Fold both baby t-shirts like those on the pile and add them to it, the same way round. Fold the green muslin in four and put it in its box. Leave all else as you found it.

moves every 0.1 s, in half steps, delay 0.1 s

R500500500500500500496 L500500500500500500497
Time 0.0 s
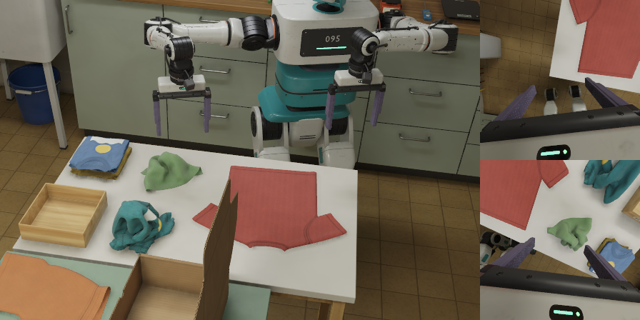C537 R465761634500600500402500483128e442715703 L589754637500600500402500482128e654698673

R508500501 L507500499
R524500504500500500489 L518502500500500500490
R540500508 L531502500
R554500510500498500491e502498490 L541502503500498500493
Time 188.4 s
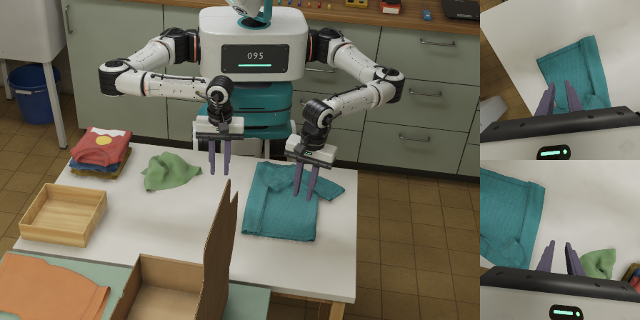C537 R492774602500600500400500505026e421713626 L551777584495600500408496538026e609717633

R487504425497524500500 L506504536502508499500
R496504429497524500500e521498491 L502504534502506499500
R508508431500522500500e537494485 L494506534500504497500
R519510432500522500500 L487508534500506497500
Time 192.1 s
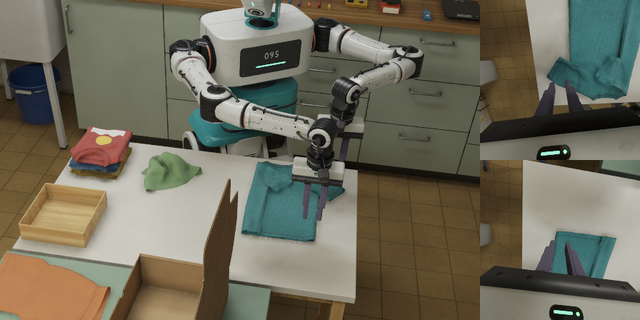C537 R556781566500600499401500517026e490717603 L577781620500600500400500504026e632718671

R503504497 L500502503500466500500
R503504497 L500504503500466500500
R500504497499500498500 L500506503500466500500
R500506497 L501506504500466500500
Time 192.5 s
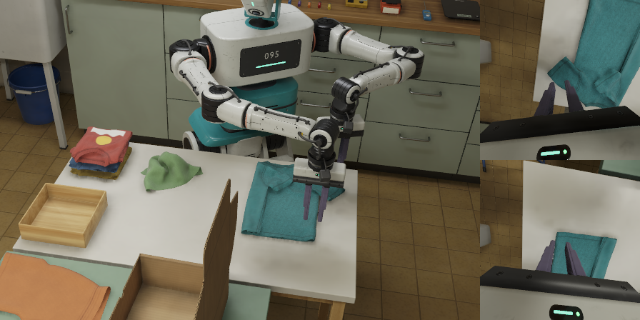C537 R557782566500600499401500517026e491717603 L577782620500600500402500478026e632718672

R500506497 L501506504500466500500
R503508497498500501500 L501508504500466500500
R502510496 L499510506500466500503e503498503
R500510497 L499510506500466500500e503496503
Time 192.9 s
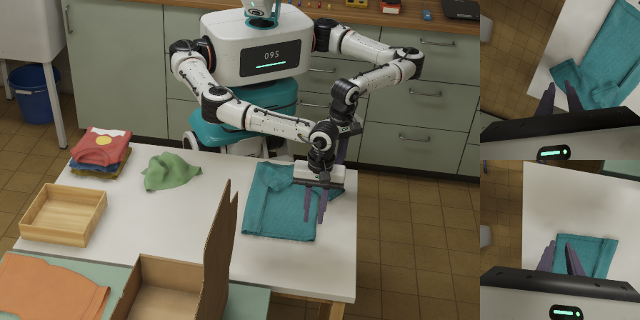C537 R557784565500600498401500517026e491718603 L578784621500600500412500453026e633719672

R500510497 L499510506500466500500
R502514496 L499512506500464500500
R502516496 L501516504500466500500
R500526497498500501500 L501526504500474500500
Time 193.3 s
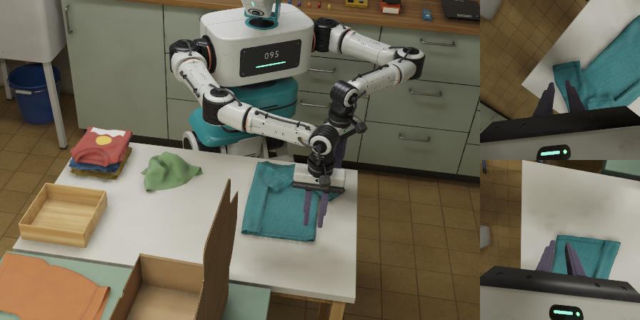C537 R557786564500600498401500517026e492719603 L577786623500600500427500432029e633719673

R500536497 L499536506500482500500
R500540497 L499540506501490502500
R500538497 L499538506500496500500
R500524497 L500524503500498500500
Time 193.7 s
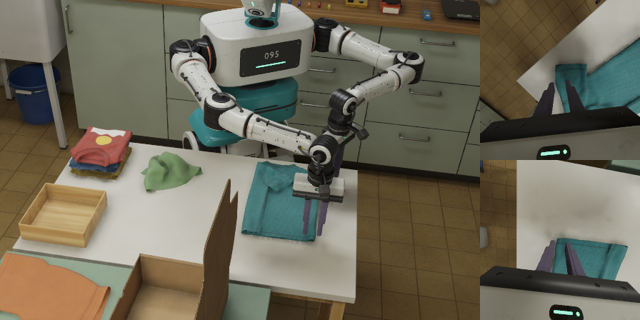C537 R557794564499600497401499517026e493723604 L578794624500600500436500423029e634723673

hold
R500500500
L500500500
R500500500
R500506500 L500504500
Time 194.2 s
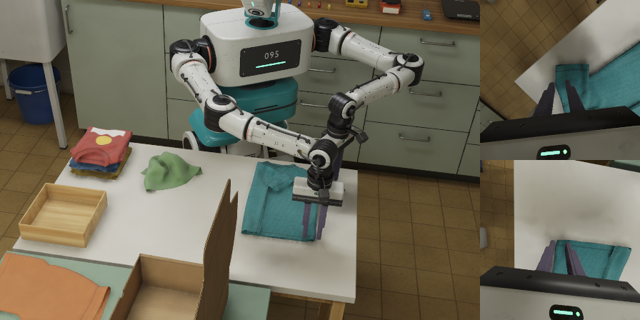C537 R557796563499600497401500517026e493725604 L577796624500600500436500423029e634725673

R500512500 L500508500
R500514500 L500510500
R500512500
R500510500
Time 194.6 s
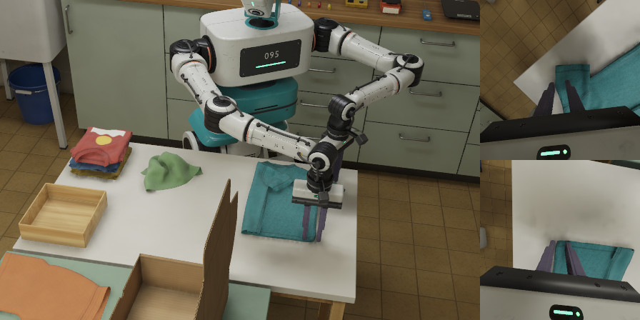C537 R557798563499600497401500517026e493726604 L578797624500600500436500423029e634726673

L500502500
R500508500
R500506500500500500495 L500504500500500500495
hold
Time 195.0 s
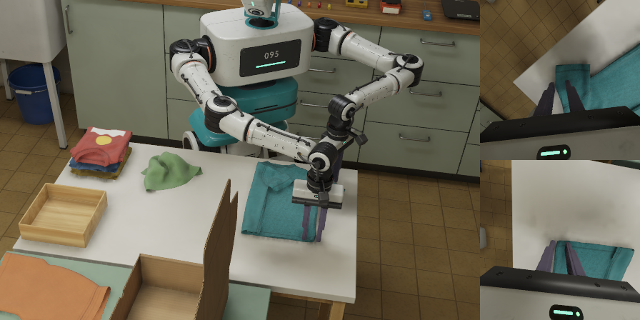C537 R557798563499600497401499517026e494726604 L578798624500600500436500423029e634726673

hold
L500502497
L500504497
L500504500
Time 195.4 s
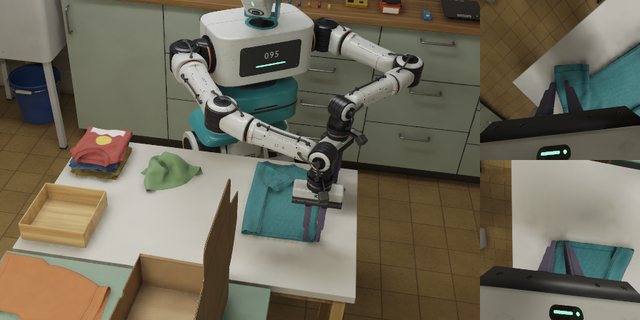C537 R557798563499600497401499517022e493726604 L577798624500600500436500423024e634726673

hold
hold
hold
L500504500
hold
hold
hold
hold
hold
hold
hold
L500502500
hold
L500504500
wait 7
L500502500
hold
L500504500
hold
hold
hold
hold
L500502500
hold
L500504500
hold
hold
hold
L500502500
hold
hold
L500504500
hold
hold
hold
hold
hold
hold
R500508500499500498493 L500502500500500500492
R497506500 L499502498
R497506500502500499490 L499504496500500500490
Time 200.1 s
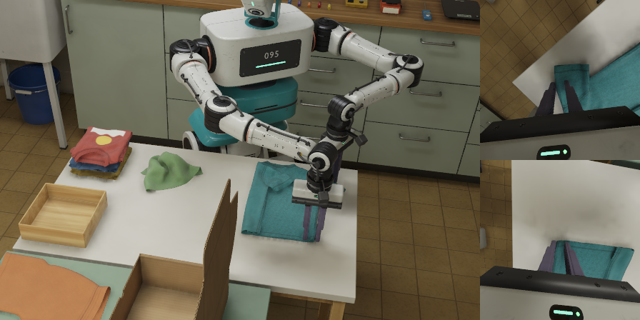C537 R557798563499600496401500517022e493726604 L577798624500600500436500423024e634726674

R494508499 L499504496
R493506501 L499502498502500499495
R493508501 L497504497
R493508501 L499504496500500500497
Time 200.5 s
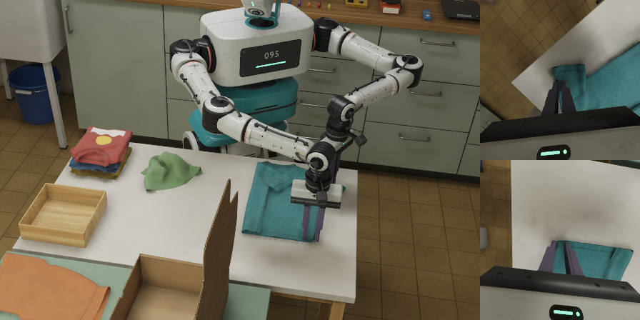C537 R556798564500600497401500517021e492726603 L577798624500600500436500423008e633726673

R496508501500500500494 L499504496
R493508501500500500494 L499504496
hold
R493508501 L499506496
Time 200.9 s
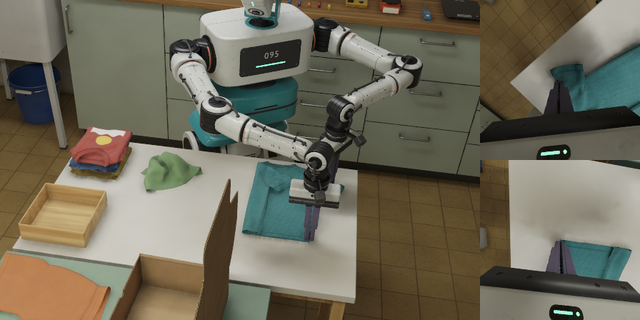C537 R555798564500600496401500517003e490726603 L576798623500600500436500423003e633726672

R493508501 L499506496
R493508501 L498504494
hold
hold
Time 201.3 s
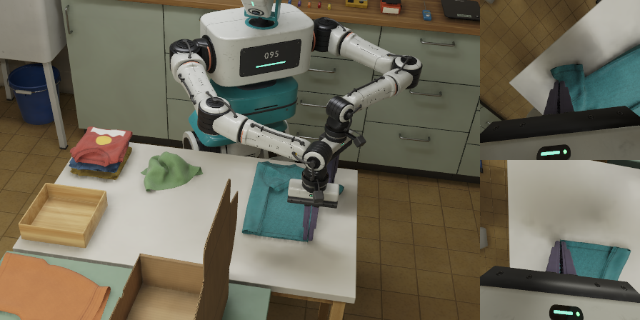C537 R555798564500600496401501517003e489726602 L576798622500600500436500423003e632726672

L500504500
hold
hold
R494506499500500500500 L499500498500506500500
R494504499500500497500 L497494500500512500500
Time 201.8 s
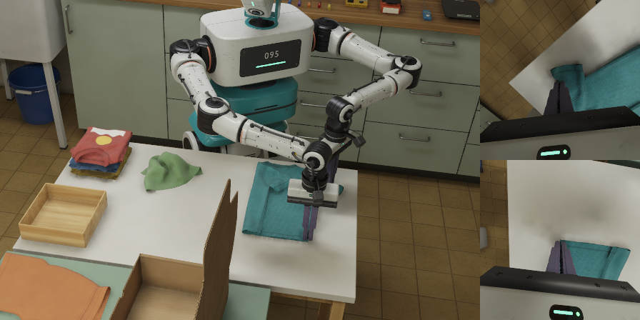C537 R554798564500600496401501517003e489726602 L576798622500600500436500423003e632726672

R494500499501500494500 L494488499502518499500
R496496501498500491500 L493482501502524499500
R497494500497500490500 L491478502500526500500
R496492501500500490500 L491478502500528500500
